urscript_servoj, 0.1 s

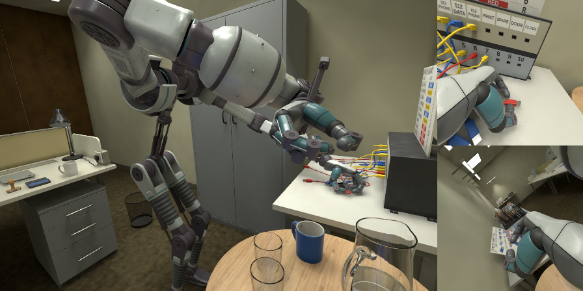R joints 139 53 -139 102 43 -109 -154, 736 -596 1157, 66 -67 -34, -71 -70 0, 7, tips 24 39 133, 26 78 135, 9 54 93. L joints 68 37 -67 81 45 -25 73, 847 67 785, 11 -68 -73, -99 -15 0, 9, tips 24 -37 134, 26 -79 135, 8 -55 93. Torso joints 493. Base. Camera 702 -926 1251, -41 88 -24, 91 40 -7
servoj([2.4225, 0.9274, -2.4234, 1.7791, 0.7530, -1.9038, -2.6879]) # right
rq_move(240) # right
set_thumb([0.024, 0.039, 0.133]) # right
set_index([0.026, 0.078, 0.135]) # right
set_middle([0.009, 0.054, 0.093]) # right
servoj([1.1868, 0.6374, -1.1767, 1.4058, 0.7791, -0.4401, 1.2716]) # left
rq_move(236) # left
set_thumb([0.024, -0.037, 0.134]) # left
set_index([0.026, -0.079, 0.135]) # left
set_middle([0.008, -0.055, 0.093]) # left
set_torso([0.493])
set_base([0.000, 0.000, 0.0000])

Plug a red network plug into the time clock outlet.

servoj([2.4233, 0.9280, -2.4234, 1.7795, 0.7528, -1.9036, -2.6885]) # right
set_middle([0.009, 0.054, 0.092]) # right
servoj([1.1857, 0.6365, -1.1782, 1.4004, 0.7825, -0.4360, 1.2675]) # left
rq_move(235) # left
set_thumb([0.024, -0.037, 0.133]) # left
